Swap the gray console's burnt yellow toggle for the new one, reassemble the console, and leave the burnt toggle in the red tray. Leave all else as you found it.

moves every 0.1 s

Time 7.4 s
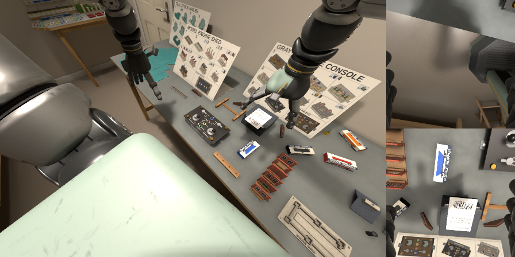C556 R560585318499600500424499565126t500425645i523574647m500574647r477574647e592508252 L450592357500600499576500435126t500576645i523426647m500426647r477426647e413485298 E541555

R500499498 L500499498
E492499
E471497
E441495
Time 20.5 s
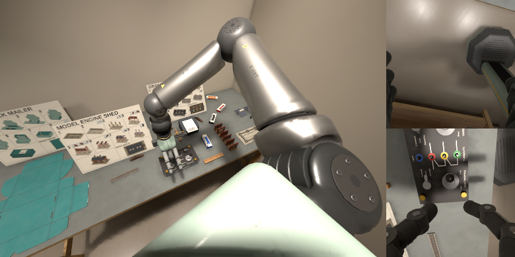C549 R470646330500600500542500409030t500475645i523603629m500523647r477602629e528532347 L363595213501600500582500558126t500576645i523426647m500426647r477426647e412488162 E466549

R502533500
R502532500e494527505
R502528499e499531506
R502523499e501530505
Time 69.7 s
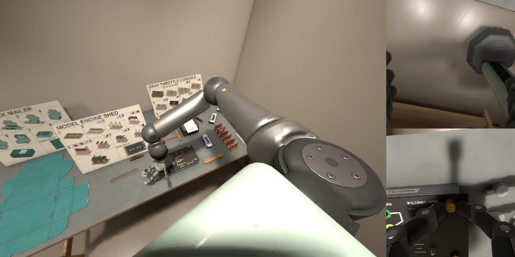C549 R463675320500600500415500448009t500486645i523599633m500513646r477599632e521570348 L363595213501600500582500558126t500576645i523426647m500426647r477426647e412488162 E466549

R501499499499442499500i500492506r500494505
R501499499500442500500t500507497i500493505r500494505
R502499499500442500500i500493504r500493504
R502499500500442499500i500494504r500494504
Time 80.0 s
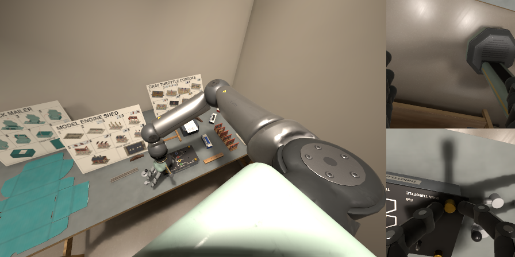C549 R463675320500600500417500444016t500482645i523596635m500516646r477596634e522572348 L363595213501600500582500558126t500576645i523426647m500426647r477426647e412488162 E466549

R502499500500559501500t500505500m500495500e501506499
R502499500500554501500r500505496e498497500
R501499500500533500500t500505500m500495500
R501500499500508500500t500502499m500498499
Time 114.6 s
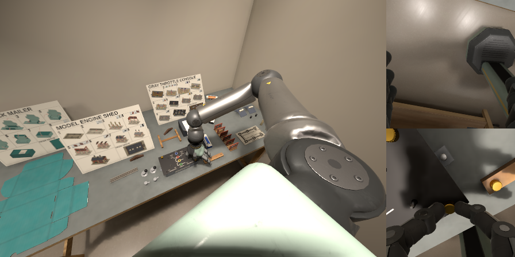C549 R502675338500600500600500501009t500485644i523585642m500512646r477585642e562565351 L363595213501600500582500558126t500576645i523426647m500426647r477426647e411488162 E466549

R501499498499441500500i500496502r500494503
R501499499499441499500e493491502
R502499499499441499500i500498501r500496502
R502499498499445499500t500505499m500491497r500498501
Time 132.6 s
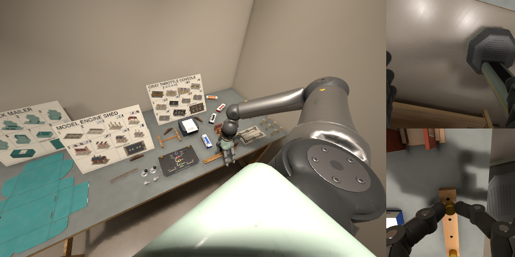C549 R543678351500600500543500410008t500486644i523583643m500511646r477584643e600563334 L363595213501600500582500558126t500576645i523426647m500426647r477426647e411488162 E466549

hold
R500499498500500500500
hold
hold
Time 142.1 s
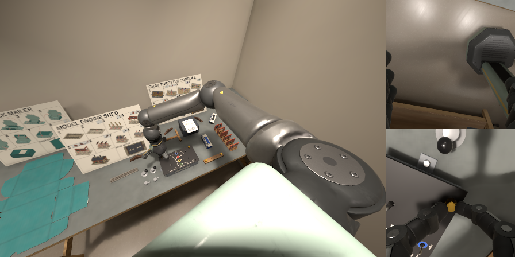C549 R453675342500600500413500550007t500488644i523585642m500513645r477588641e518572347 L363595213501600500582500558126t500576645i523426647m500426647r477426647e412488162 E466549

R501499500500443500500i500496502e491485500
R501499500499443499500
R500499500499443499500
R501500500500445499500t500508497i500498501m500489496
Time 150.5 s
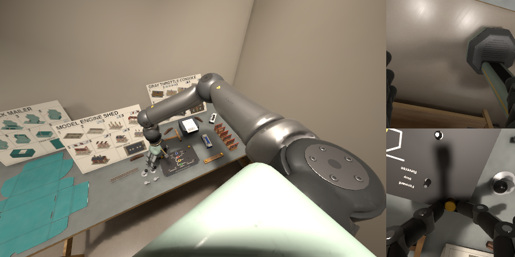C549 R452675342500600500424500435015t500483645i523584642m500515647r477583643e515567347 L363594213501600500582500558126t500576645i523426647m500426647r477426647e412488162 E466549

R502499499501556501500t500499500i500512493m500501500r500513492
R503500500501556501500i500513491m500501500r500513491e506514500
R503500500500556501500i500511492r500510492
R502499499500556501500r500507494
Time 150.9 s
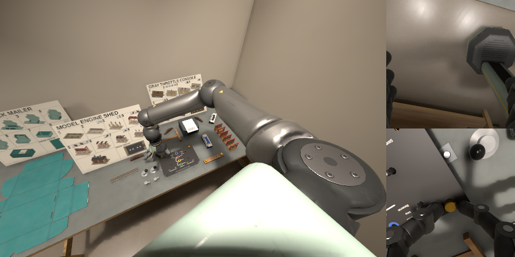C549 R453675342500600500401500514016t500482645i523596635m500516647r477595636e518573347 L363595213501600500582500558126t500576645i523426647m500426647r477426647e412488162 E466549

R502500499501556501500t500501500i500507494m500498500r500508493e502514498
R502500498501555501500t500504500m500495500
R502499498500553501500
R502500499500534500500t500504500m500495500
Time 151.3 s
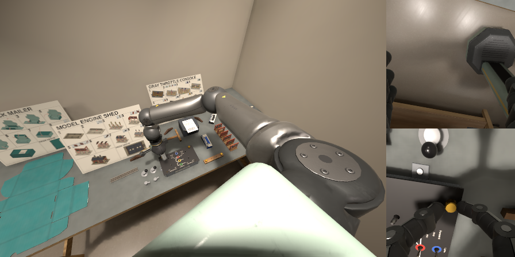C549 R453675342500600500445500583012t500484645i523601630m500514647r477599633e521579346 L363595213501600500582500558126t500576645i523426647m500426647r477426647e412488162 E466549

R502500500500507500500t500504500m500500499e498498500
R501499500500477500500t500501499m500496498
R501499500500455500500t500504498i500499501m500490496r500502498
R501499500500445499500t500506497i500495504m500485494r500498501
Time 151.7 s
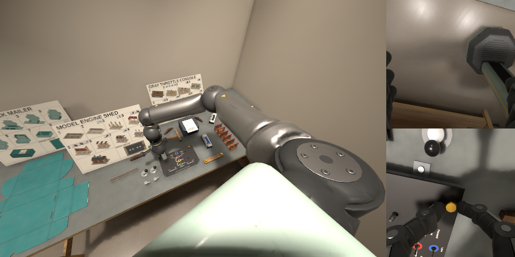C549 R453675342500600500426500567010t500486645i523602630m500514647r477599632e520577347 L363595213501600500582500558126t500576645i523426647m500426647r477426647e412488162 E466549

R500499500499443499500t500507497i500492507r500495504e492487500
R500499500499443499500r500494504
R500499499499443500500i500494505r500496503
R501499499499444500500i500493505r500498502e492485500
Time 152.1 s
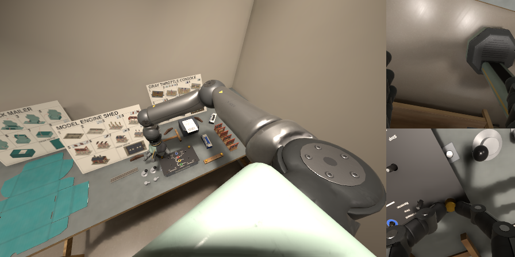C549 R453675342501600500401501487009t500486644i523594636m500512646r477590640e518572347 L363595213501600500582500558126t500576645i523426647m500426647r477426647e412488162 E466549

R501499499500444500500
R501499499500444500500
R501499499500443499500t500507497m500488495r500499500
R501499500500444499500r500498501e488483497
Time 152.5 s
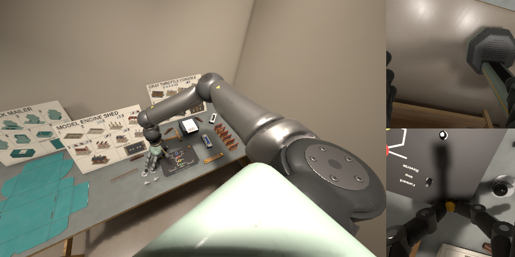C549 R452675341500600500444500417008t500486644i523586642m500512646r477589640e515565347 L363595213501600500582500558126t500576645i523426647m500426647r477426647e412488162 E466549

R501499500499444499500r500497502
R502499500499443499500r500495503
R502499500500448500500
R502498500500467500500r500498501
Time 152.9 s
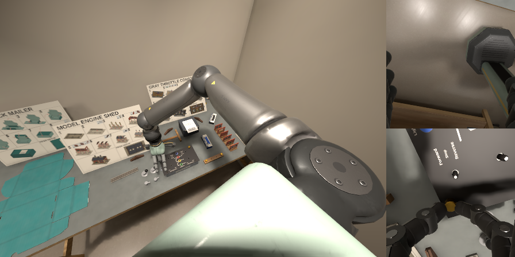C549 R452676341501600500515500401008t500486644i523586642m500512646r477586642e511559346 L363595213501600500582499558126t500576645i523426647m500426647r477426647e412488162 E466549

Rr500499501
R502499501
hold
Rt500505498i500502499m500490496r500501499
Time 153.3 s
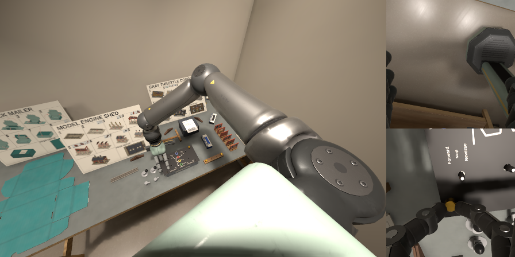C549 R452676341500600500534500406008t500487644i523586642m500512646r477585643e511558345 L363595213501600500582500558126t500576645i523426647m500426647r477426647e412488162 E466549

R503499501500500500500t500502500i500501500m500497499r500501499
R504499501500504500500t500499500m500501500r500501499
R504499501501524500500i500499500
R503499500501546501500t500499500e506513503
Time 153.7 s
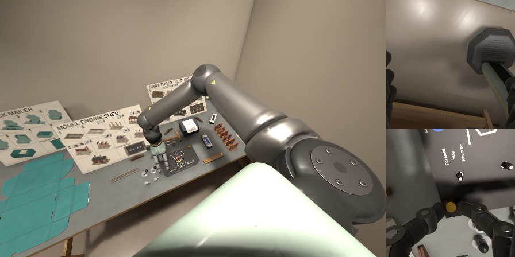C549 R453676341501600500520500402011t500486644i523585642m500514647r477585642e512559346 L363595213501600500582500558126t500576645i523426647m500426647r477426647e412488162 E466549

R502500500500555501500t500499500m500500499
R501500499500556501500t500498500i500504498m500501500r500501500
R500500499501556501500t500498500e504514500
R500499499501557501500t500499500m500501500
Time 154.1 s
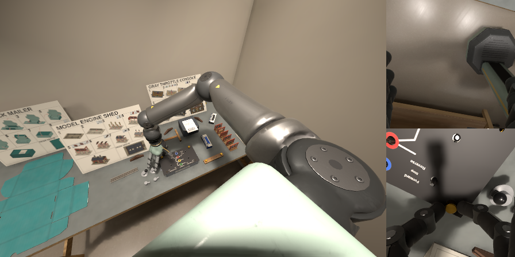C549 R453676341500600500440500420014t500484644i523583644m500515647r477586642e515566347 L363595213501600500582500558126t500576645i523426647m500426647r477426647e412488162 E466549

R501499500500556501500
R502500500500555501500i500506496r500504498
R502499500501557501500i500507495r500505497e503513500
R502500499501556501500t500499500i500506496
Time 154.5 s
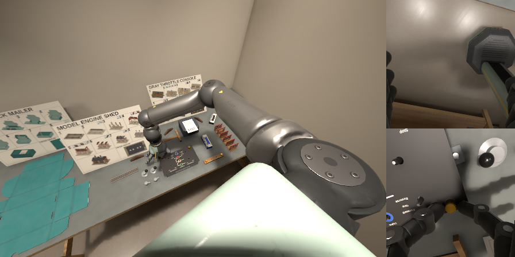C549 R453676341500600500401500483015t500484644i523586642m500516647r477587641e518572347 L363596213501600500582499558126t500576645i523426647m500426647r477426647e412488162 E466549

R501499499500556501500i500511492r500510493
R501499499500557501500t500500501i500515488m500498500r500513489e502512498
R502500500500556500500t500503501m500495500
R501500499500551500500
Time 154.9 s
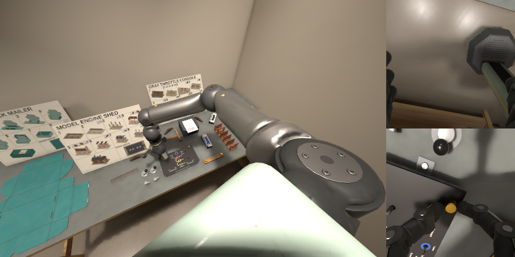C549 R453675342500600500429500571014t500483645i523597634m500515647r477599632e520577346 L363595213501600500582500558126t500576645i523426647m500426647r477426647e412488162 E466549

R501500499501533501500t500505500m500495500
R502499499501508501500t500501499m500498499
R502500500500478500500t500504498i500503497m500493497r500499501
R501500500499454499500t500506497i500500499m500488495r500497503e494488501
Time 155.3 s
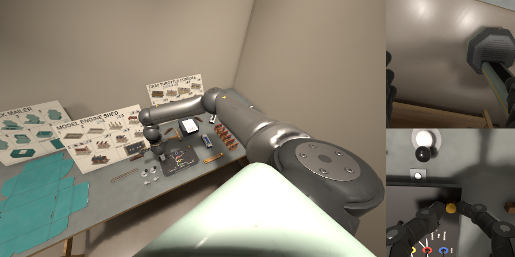C549 R453675342500600500440500580011t500485645i523599633m500513647r477602629e520579346 L363595213501600500582500558126t500576645i523426647m500426647r477426647e412488162 E466549

R501499500499445499500t500508497i500496503m500486494r500494505
R501499500500444500500i500495504r500494505
R501499500500444500500t500508497i500496503r500494505e495485501
R501499500499444499500i500497502r500494505
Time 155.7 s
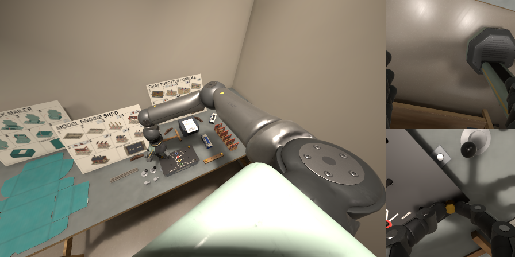C549 R453675341500600500400500509009t500486645i523592638m500512646r477596634e518573347 L363595213501600500582500558126t500576645i523426647m500426647r477426647e412488162 E466549

R501499500499443499500r500493505
R501498500500443500500r500493504
R501498500500443500500i500501499r500493504e493484499
R501499500500444499500r500493504
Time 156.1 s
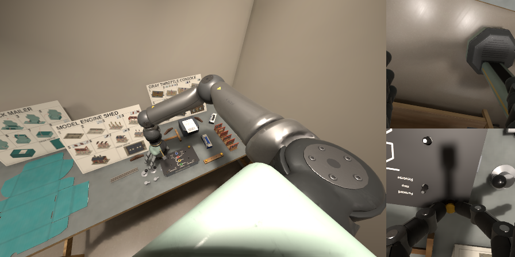C549 R453676341500600500429500430009t500486645i523587642m500512646r477588640e515567347 L363595213501600500582500558126t500576645i523426647m500426647r477426647e412488162 E466549

R501499500500444499500r500493504
R502498500499445500500i500503498r500493504
R502498501499444500500r500494503e491482498
R501499501500447499500t500506498i500503498m500490496r500497501
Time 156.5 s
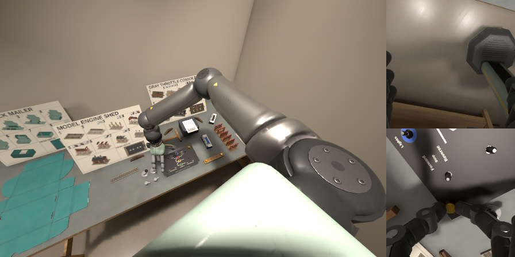C549 R453676341500600500506500400009t500486645i523585643m500512646r477581644e512560346 L363596213501600500582500558126t500576645i523426647m500426647r477426647e412488162 E466549

R501498501500468499500t500502499i500501499m500496499r500501499
R502498500500493500500t500499500i500499500m500499500r500504498
R501499500500522501500t500499500i500501500m500500499
R501500500500545501500t500498500m500500499
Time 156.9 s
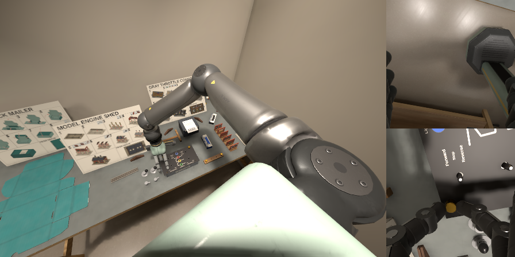C549 R453676341500600500520500402011t500485645i523581645m500514647r477582643e512559346 L363596213501600500582500558126t500576645i523426647m500426647r477426647e412488162 E466549

R502500500501555501500t500498500m500500499
R502500499501557501500t500497500i500504497m500501500r500503499e507516502
R501500499500557501500t500498500i500503499m500502500
R501499499500556501500
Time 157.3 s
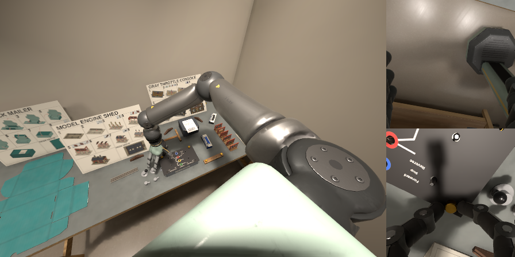C549 R453675341500600500440500420015t500483645i523586642m500516647r477586642e515566347 L363595213501600500582500558126t500576645i523426647m500426647r477426647e412488162 E466549

R501499500500556500500i500506496r500506496e505513500
R502500499500557500500t500499500i500507495r500509493
R501500499501556501500i500512491r500510493
R501499500501556501500r500511492e502513498
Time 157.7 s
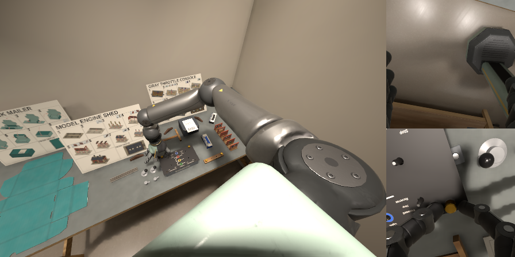C549 R452674341500600500400500494017t500482645i523591638m500517647r477593637e518571347 L363594213501600500582500558126t500576645i523426647m500426647r477426647e413488162 E466549

R502500499500555501500i500507494r500508494
R502500499500556501500t500501500i500507494m500498500r500506495
R502500499501556500500t500505500i500506495m500495500e502512498
R501499500501552500500
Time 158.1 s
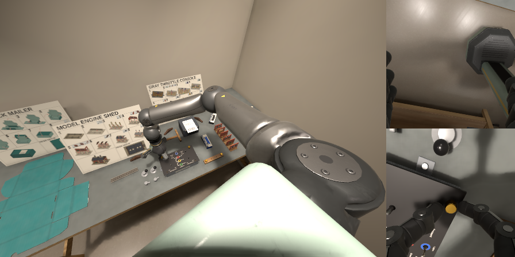C549 R453675342500600500429500571015t500483645i523599633m500515647r477601630e520578346 L363595213501600500582500558126t500576645i523426647m500426647r477426647e412488162 E466549

R501499499500533501500m500495500
R502499499500508501500t500501500m500498499
R502500500500478500500t500503498i500499500m500493497r500499501
R501500500500454499500t500506497i500496503m500488494r500494505e494488501
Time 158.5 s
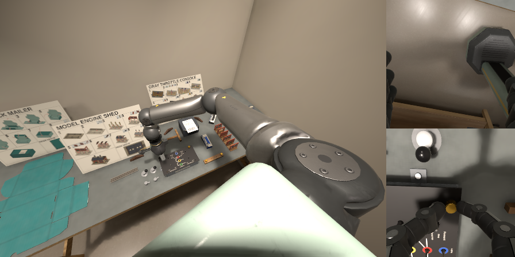C549 R453675341500600500447500585012t500485645i523602629m500514647r477602630e520579346 L363595213501600500582500558126t500576645i523426647m500426647r477426647e412488162 E466549

R501499500500445499500t500508497i500494505m500486494
R501498500499444499500i500494505r500494505
R501498500499444500500i500494505r500494505
R501499500499444500500i500494505r500493505e495484501
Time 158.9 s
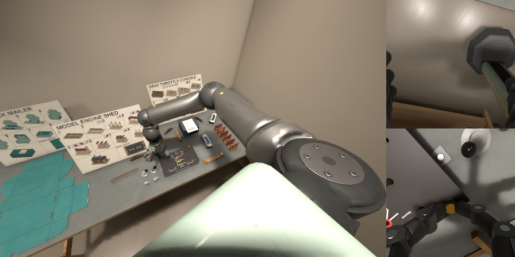C549 R453675341500600500400500509009t500486645i523596635m500512646r477596635e518573347 L363595213501600500582500558126t500576645i523426647m500426647r477426647e412488162 E466549

R501498500500443500500i500493505r500493505
R501498500500444499500
R501498500500443499500r500495503
R501499500499444500500i500496503e493486499
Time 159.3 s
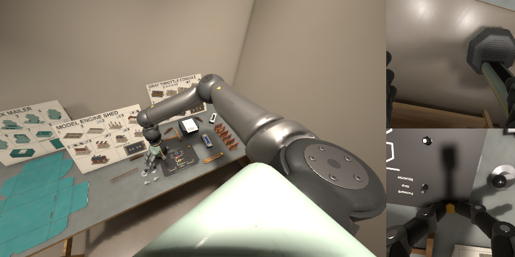C549 R453675341501600500421501438009t500486645i523589640m500512646r477589640e515566347 L363594213501600500582500558126t500576645i523426647m500426647r477426647e412488162 E466549

R501499500499445500500i500496503m500488495r500496502
R501498500500444499500i500497502r500496502
R501498500500443499500i500501499r500496502e489484496
R501498501500448500500r500496502
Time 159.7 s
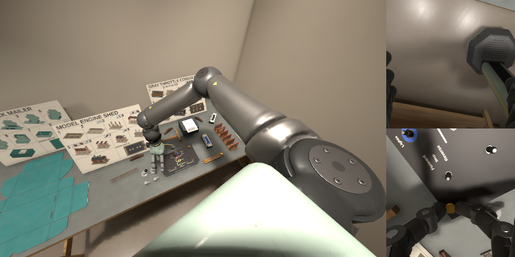C549 R453675341501600500495500400009t500486645i523585642m500512646r477584642e512560346 L363594213501600500582500558126t500576645i523426647m500426647r477426647e412487162 E466549

R502498501500468500500
R502499500500489500500r500497501
hold
Rr500497501
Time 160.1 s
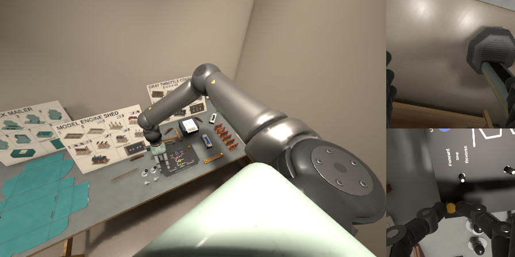C549 R453676341500600500534500406009t500487645i523584643m500513646r477580644e511558346 L363595213501600500582500558126t500576645i523426647m500426647r477426647e412488162 E466549

hold
hold
R502499501500500500500t500503499i500502499m500493498
R502499501500503500500t500501500i500501500m500499500r500501500
R502499500500524500500t500499500m500501500
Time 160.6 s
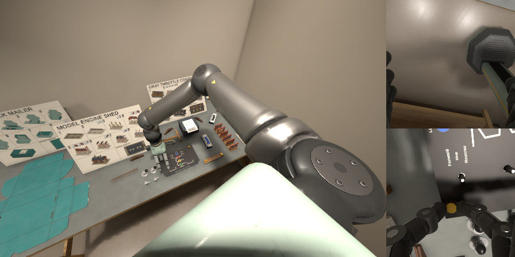C549 R453676341500600500532500405010t500486645i523584643m500514647r477578645e511558346 L363595213501600500582500558126t500576645i523426647m500426647r477426647e412488162 E466549

R502499500500546501500t500499500e506510502
R501500499500554501500t500498500m500500499
R500499499501556501500t500498500m500500499r500501499
R501500499501556501500t500497500i500503498m500501499r500504498
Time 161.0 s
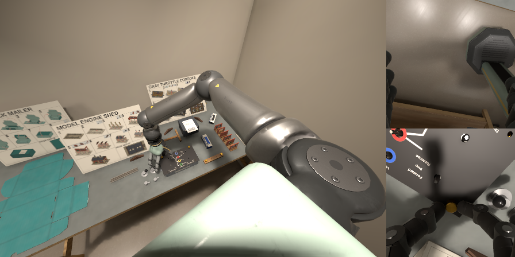C549 R453675341500600500448500415013t500484645i523585643m500515647r477580644e514564347 L363595213501600500582500558126t500576645i523426647m500426647r477426647e412488162 E466549

R501500499500556501500m500502500e506516501
R502500499500556501500i500506496m500501500r500508496
R501499499501556501500i500510493r500513492
R501499499500556501500t500499500i500511492r500513491e502512499
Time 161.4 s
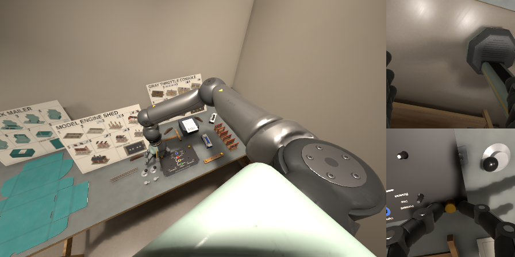C549 R453675341500600500401500483016t500483645i523592638m500516646r477590639e517570347 L363594213501600500582500558126t500576645i523426647m500426647r477426647e412488162 E466549

R501500499500556501500i500510493r500512491
R502500500500556500500i500508494r500509493
R502500500500557500500t500502500i500506495m500499500r500507494
R501499499501557501500t500505500m500495500e502511498
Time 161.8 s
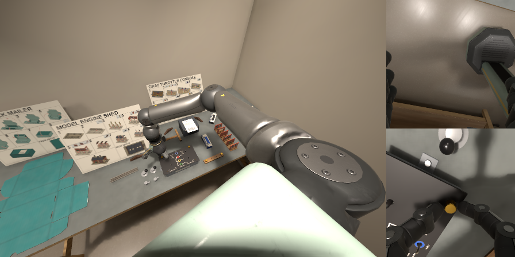C549 R453675342501600500416501554017t500482645i523601631m500516646r477600631e519576347 L363595213501600500582500558126t500576645i523426647m500426647r477426647e412488162 E466549

R501499499501553501500i500502498
R501499499501533500500t500505500m500495500
R502500500500508500500t500501499m500498499
R501500500500478500500t500504498i500498501m500493497r500499501
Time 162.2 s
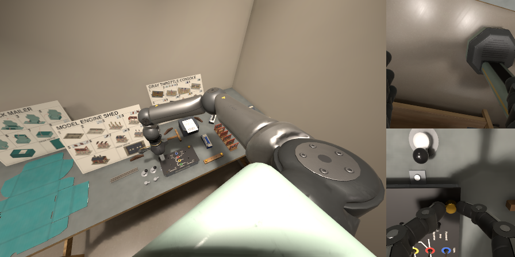C549 R453675342500600500448500585011t500485645i523602629m500514647r477602629e520579346 L363595213501600500582500558126t500576645i523426647m500426647r477426647e412488162 E466549

R501499500500454500500t500507497i500494505m500488495r500497503
R501499499499445500500t500508497i500494505m500487495r500494505e495486502
R502499500499444499500t500509497i500494505r500494505
R502499500500443499500i500494505r500494505
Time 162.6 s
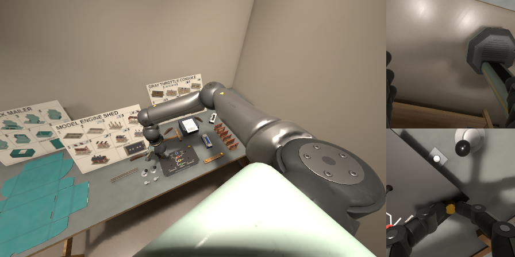C549 R453675341501600500402501519009t500486645i523596635m500512646r477597634e518574347 L363594213501600500582500558126t500576645i523426647m500426647r477426647e412488162 E466549

R501499500500443500500i500493505r500494505
R501499500499445500500i500493504r500493505e493486500
R501498501499444499500i500493504r500493504
R501499501500443499500i500493504r500493504
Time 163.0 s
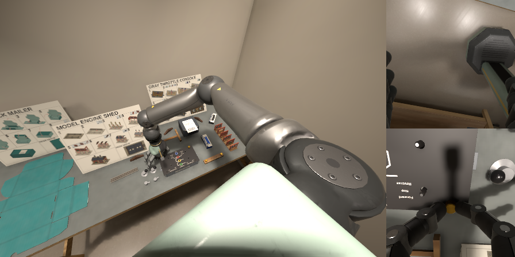C549 R453675341501600500415500447009t500486645i523588640m500512646r477590639e516568347 L363595213501600500582500558126t500576645i523426647m500426647r477426647e412488162 E466549

R501499500500444500500i500493504r500493504e492484499
R501498501499445500500i500493504r500493504
R501499501499444499500i500494503r500493504
R501499501500444499500i500495502m500487495r500494503
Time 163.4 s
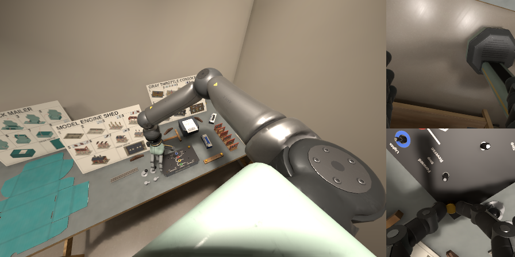C549 R453675341501600500495500400009t500487645i523580644m500513647r477582643e513562346 L363595213501600500582500558126t500576645i523426647m500426647r477426647e412488162 E466549

R501498501500448500500t500506498i500498501m500490496
R501499501500468500500t500502499i500501500m500496499r500501499
R502499500500493500500t500499500i500503499m500499500r500504498
R502499500500522501500m500500499r500504498e501504502
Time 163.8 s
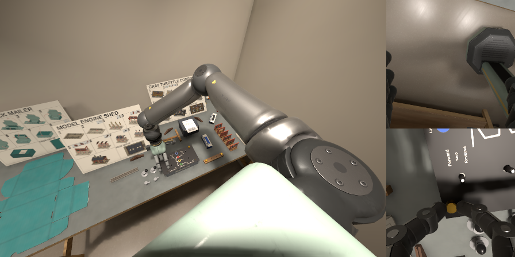C549 R453675341500600500527500404011t500486645i523581644m500515647r477582643e511558346 L363595213501600500582500558126t500576645i523426647m500426647r477426647e412488162 E466549

R501500500500545501500t500498500m500500499
R501500499500555501500t500498500m500500499
R502500499501556501500t500497500m500501500
R502500499501557500500m500502500e503513500
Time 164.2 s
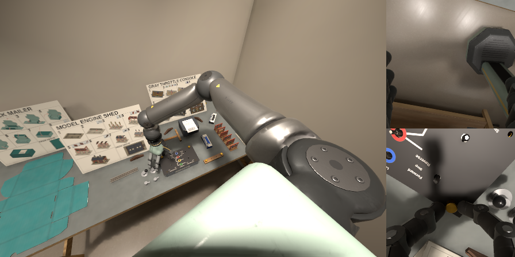C549 R453675341500600500458500409014t500484645i523581644m500516647r477583643e515564347 L363595213501600500582500558126t500576645i523426647m500426647r477426647e412488162 E466549

R501499499500556500500
R500499499500556501500i500506496m500501500r500506497
R502500499501557501500t500499500i500513492r500512493
R502500500501556501500i500514492r500515490
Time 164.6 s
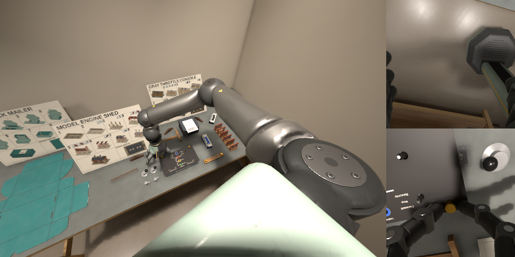C549 R453675341500600500401500483017t500483645i523589639m500517647r477590639e517571347 L363595213501600500582500558126t500576645i523426647m500426647r477426647e412488162 E466549

R501500500500555501500i500513491r500512491e503512499
R501499499500556501500i500510492r500509493
R501499499501557501500t500502500i500508493m500498500r500506495
R502500499501556500500t500505500m500495500e503511498
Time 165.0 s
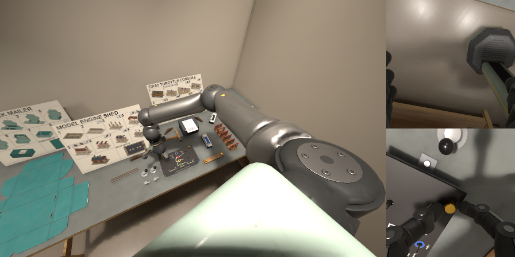C549 R453675342500600500416500555017t500482645i523600631m500517647r477602630e520576347 L363595213501600500582500558126t500576645i523426647m500426647r477426647e412488162 E466549

R502500499500552500500i500503498m500495500
R501499499500533501500t500505500m500495500
R501499500500508501500t500501500m500497499
R501499500500478500500t500504498i500497502m500492497r500501499
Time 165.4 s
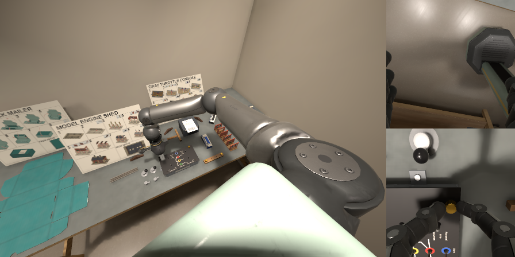C549 R453675342500600500447500585011t500485646i523603629m500514647r477600631e520579346 L363594213501600500582500558126t500576645i523426647m500426647r477426647e412488162 E466549

R501499500500454499500t500507496i500494505m500487494r500497502
R501499500500445499500t500509496i500494505m500487494r500494505e494486501
R501499500500444500500t500509496i500494505m500487494r500493505
R501499500499444500500i500494505m500487495r500495504
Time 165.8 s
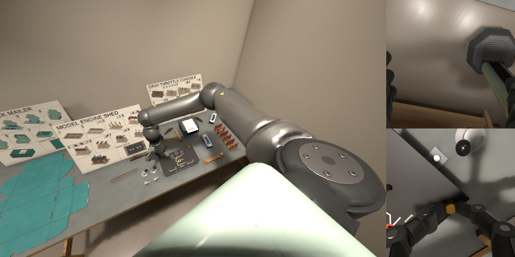C549 R453675341500600500402500519009t500486645i523596635m500512646r477593637e519574347 L363595213501600500582500558126t500576645i523426647m500426647r477426647e412488162 E466549

R501499500499444499500i500494505r500496503e494486500
R501498500500444499500i500493505r500495503
R501498500500444500500i500494504r500497502
R501499500499444500500e494486500
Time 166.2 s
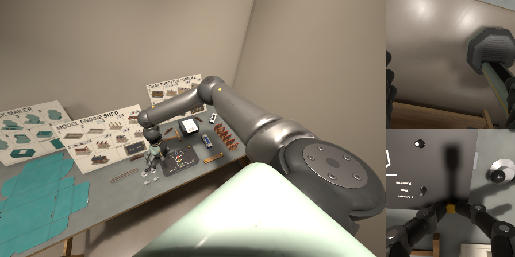C549 R453675341500600500422500438009t500486645i523589640m500512646r477588640e517569347 L363595213501600500582500558126t500576645i523426647m500426647r477426647e412488162 E466549

R501498501499445499500t500509497i500497502r500498501
R501498501500444499500i500496502
R501499501500443500500e492482497
R502499501500444500500t500508497i500498501r500497501 Le496499502
